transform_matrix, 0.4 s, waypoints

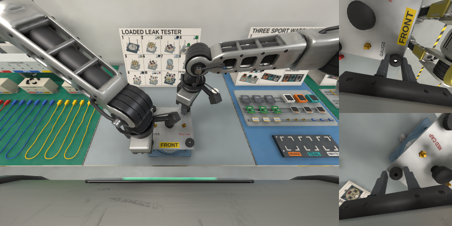R 370 -71 147, 1 0 -100, -83 55 -1, 41. L 229 70 146, 0 0 -100, -100 -1 0, 28. Base. Head 0 58. Camera 109 0 524, 53 0 -85, 0 -100 0
right matrix: -0.551 -0.835 0.008 0.370 -0.835 0.551 -0.002 -0.071 -0.003 -0.008 -1.000 0.147; gripper: 0.041
left matrix: 0.012 -1.000 0.002 0.229 -1.000 -0.012 0.003 0.070 -0.003 -0.002 -1.000 0.146; gripper: 0.028
base: 0.000 0.000 0.000
head: 0.000 1.012

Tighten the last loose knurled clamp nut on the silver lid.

right matrix: -0.554 -0.832 0.007 0.369 -0.832 0.554 0.000 -0.071 -0.003 -0.006 -1.000 0.147; gripper: 0.018
left matrix: 0.014 -1.000 0.002 0.229 -1.000 -0.014 0.003 0.070 -0.003 -0.002 -1.000 0.146; gripper: 0.040
head: 0.002 1.012
